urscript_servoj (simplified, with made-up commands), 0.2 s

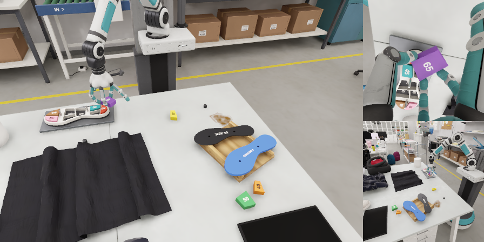R joints 41 33 103 1 44 0, 466 -345 112, 0 1 -100, 75 -66 0, 53, tips 0 -31 147, 104 -34 136, 21 29 147, -21 30 147, -104 -34 137. Torso joints 715. Base. Camera 1434 -246 765, -72 22 -66, 27 96 2
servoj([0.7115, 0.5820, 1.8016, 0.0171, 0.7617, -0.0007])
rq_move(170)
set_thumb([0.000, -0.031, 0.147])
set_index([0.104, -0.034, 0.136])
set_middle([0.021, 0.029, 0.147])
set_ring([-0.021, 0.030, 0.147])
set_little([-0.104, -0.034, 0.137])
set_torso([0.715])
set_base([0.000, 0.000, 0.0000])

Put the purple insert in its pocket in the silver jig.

servoj([0.8196, 0.6548, 1.6735, 0.0047, 0.8121, 0.2308])
rq_move(193)
set_thumb([0.000, -0.027, 0.146])
set_middle([0.019, 0.026, 0.146])
set_ring([-0.019, 0.026, 0.146])
set_little([-0.108, -0.035, 0.134])
